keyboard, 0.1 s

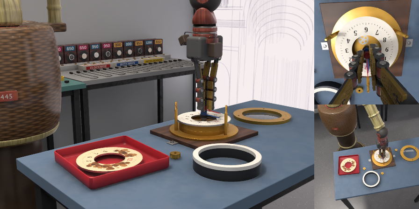R 124 243 1037, 0 100 0, 76 0 65, 11. Camera 334, 0 23 97, 100 1 0

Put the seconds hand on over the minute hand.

> a1 f2 x10
